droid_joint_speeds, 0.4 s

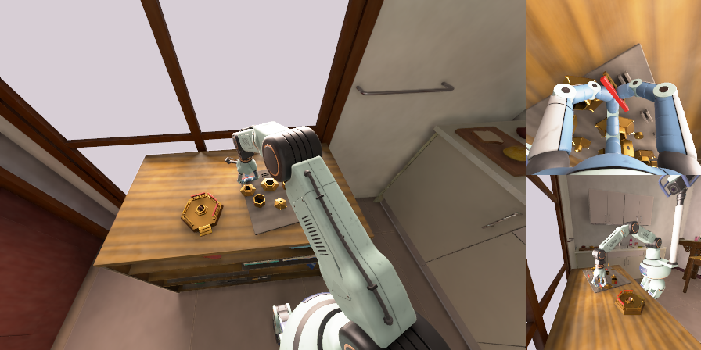R joints -20 57 64 -2 54 70, 597 217 26, -1 0 -100, 65 -76 0, 3, tips 0 -9 130, 12 6 131, -5 2 131. Torso joints 307. Base. Head -6 50. Camera 47 202 715, 64 -7 -77, -11 -99 0

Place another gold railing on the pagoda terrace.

[-0.01, -0.04, 0.01, 0.00, 0.03, -0.01, 1.00, 0.000, 0.000, 0.000, 0.000, 0.000, 0.000, 0.000, 0.000, 0.000, 0.000, 0.000, 0.000, 0.000, 0.00, 0.00]
